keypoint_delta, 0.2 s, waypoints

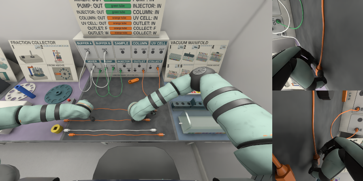R 124 538 262, 70 70 -13, 5 13 99, 3, tips 15 27 90, 15 49 91, 6 37 55. L -364 538 278, -71 70 -7, -3 -14 -99, 4, tips 15 -27 90, 15 -49 91, 5 -37 54. Base. Head 0 46. Camera 1391, 0 78 62, 100 0 0

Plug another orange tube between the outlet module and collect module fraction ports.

R500489500499501504499500495t501507497i501494497m500500498 L501489500500499505500498496t501493497i501506498m500500500 B500500500
